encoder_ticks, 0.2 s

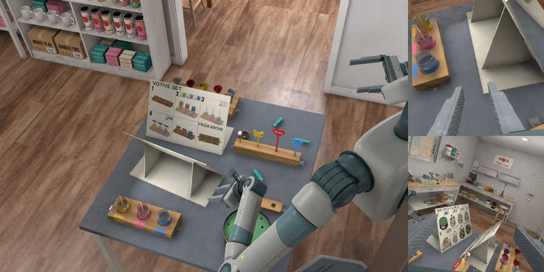R joints 2 36 32 142 -77 68 -30, 440 -244 513, 53 84 -8, 84 -51 18, 128. L joints -1 53 -29 134 1 -86 -105, 494 405 162, 64 31 -71, 44 -90 0, 40. Torso joints 919. Base. Camera -363 887 1634, 59 -31 -75, -53 -84 -6
2070,2460,2407,3660,1170,2827,1702,128,2041,2646,1719,3574,2055,1068,849,40,919,0,0,2048

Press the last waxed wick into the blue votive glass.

2070,2460,2407,3660,1170,2827,1702,128,2068,2546,1643,3620,1961,955,826,44,919,0,0,2048
